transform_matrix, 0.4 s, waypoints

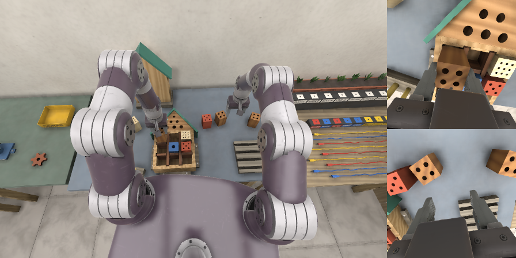R 557 -149 978, 0 0 -100, 17 -99 0, 65. L 414 220 973, 0 1 -100, 16 -99 -1, 49. Base. Camera 10 8 1751, 49 5 -87, 11 -99 0
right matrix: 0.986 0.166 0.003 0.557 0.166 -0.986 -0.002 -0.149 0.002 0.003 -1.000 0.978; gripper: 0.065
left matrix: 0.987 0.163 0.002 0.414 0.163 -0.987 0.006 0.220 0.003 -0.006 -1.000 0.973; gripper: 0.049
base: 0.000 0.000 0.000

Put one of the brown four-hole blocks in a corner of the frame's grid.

right matrix: 0.986 0.166 0.003 0.557 0.166 -0.986 -0.003 -0.149 0.002 0.003 -1.000 0.978
left matrix: 0.987 0.163 0.010 0.416 0.163 -0.987 -0.001 0.221 0.010 0.003 -1.000 0.970; gripper: 0.037
